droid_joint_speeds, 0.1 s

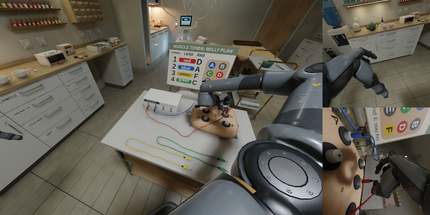R joints 85 100 -112 101 -143 93 -103, 390 -638 140, -49 -57 -66, 51 -80 32, 9, tips 17 29 108, 26 64 108, 6 43 75, -13 40 66. L joints 43 105 -38 111 -112 55 -85, 580 363 266, 40 -27 -88, -64 -77 -6, 71, tips 17 13 122, 29 -105 124, 6 -44 75, -13 -40 67. Torso joints 572. Base. Head -27 42. Camera 125 -39 594, 66 -34 -67, -45 -89 0

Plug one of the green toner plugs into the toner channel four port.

[0.20, 0.23, 0.27, 0.27, 0.33, -0.22, -0.03, 0.90, 0.000, 0.000, 0.000, 0.000, 0.000, 0.000, 0.000, 0.000, 0.000, 0.000, 0.000, 0.000, 0.01, -0.01, 0.00, 0.00, -0.01, 0.02, 0.00, 0.26, 0.000, 0.000, 0.000, 0.000, 0.000, 0.000, 0.000, 0.000, 0.000, 0.000, 0.000, 0.000, 0.000, 0.000, 0.000, 0.00, 0.00, 0.00]
